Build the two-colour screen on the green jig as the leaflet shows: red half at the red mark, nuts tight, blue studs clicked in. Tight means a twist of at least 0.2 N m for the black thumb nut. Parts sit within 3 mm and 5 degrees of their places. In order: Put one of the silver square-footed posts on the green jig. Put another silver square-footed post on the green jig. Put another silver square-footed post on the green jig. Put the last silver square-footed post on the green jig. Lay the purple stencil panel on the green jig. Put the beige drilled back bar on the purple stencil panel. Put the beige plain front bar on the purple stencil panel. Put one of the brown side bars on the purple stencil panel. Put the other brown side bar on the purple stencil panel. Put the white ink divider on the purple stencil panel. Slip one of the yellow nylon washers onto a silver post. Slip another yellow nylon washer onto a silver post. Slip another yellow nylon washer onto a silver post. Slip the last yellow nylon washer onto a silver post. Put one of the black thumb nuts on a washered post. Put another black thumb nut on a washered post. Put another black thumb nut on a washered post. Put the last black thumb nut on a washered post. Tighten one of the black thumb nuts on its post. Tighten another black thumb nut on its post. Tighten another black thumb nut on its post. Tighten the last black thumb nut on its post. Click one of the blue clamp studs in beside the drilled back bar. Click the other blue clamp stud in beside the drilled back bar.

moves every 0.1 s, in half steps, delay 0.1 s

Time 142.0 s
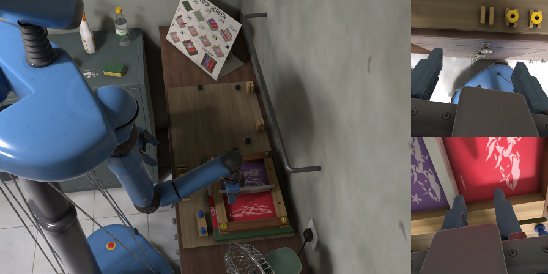C551 R524872475501600500514500401038e454833447 L453865519557582501502500400094e340830517

R399510541
R399508541
R399508541
R401510542
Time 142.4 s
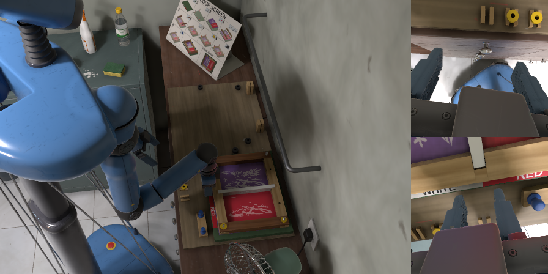C551 R502874484501600500514499401038e439833440 L453865519557582501502500400094e340830517

R403510539500502503500
R421506532
R443506525
R468504514
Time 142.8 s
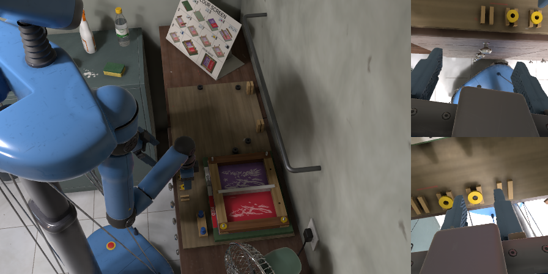C551 R483875492500600499514499401038e434832432 L452865519557582501502500400094e340830517

hold
hold
hold
R500522500
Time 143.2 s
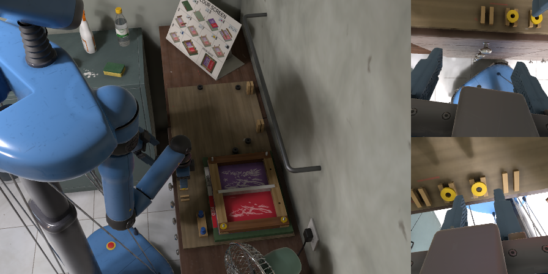C551 R481876493500600500513500401038e434832430 L453865519557582501502500400094e340830517

R499542502
R500542500
R500530500
R500514500
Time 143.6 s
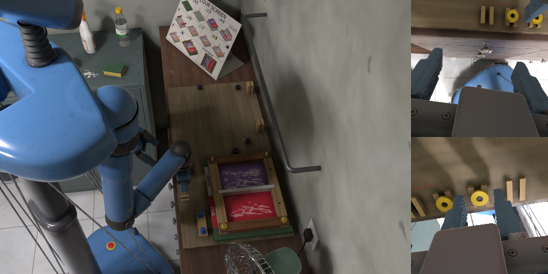C551 R481883493500600500514500401038e433832430 L453865519557582501502500400094e340830517

hold
R500500500
R500500500501500498481
hold
hold
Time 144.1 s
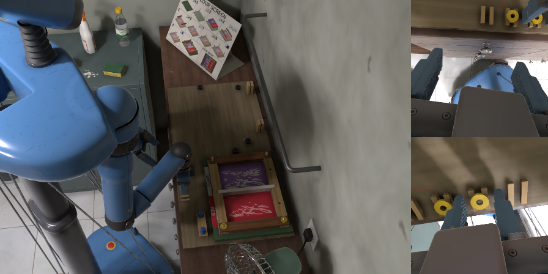C551 R481885493500600500514500401038e433832429 L453865519557582501502500400094e340830517

hold
hold
hold
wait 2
R504472505
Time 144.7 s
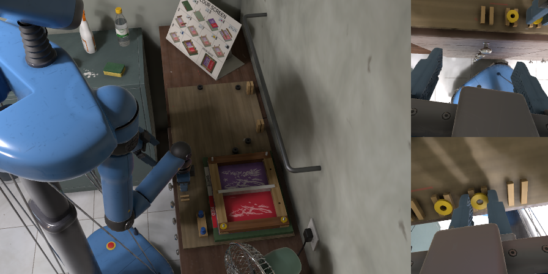C551 R481885493500600500514500401023e433832429 L453865519557582501502500400094e340830517

R515448513
R539452535
R564466558
R578474570499500502500
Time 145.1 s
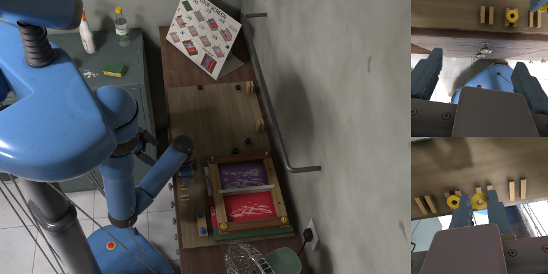C551 R485877497500600501514500401023e437833435 L452865519557582501502500400094e340830517

R581476572
R581476572
R574476568
R558484553
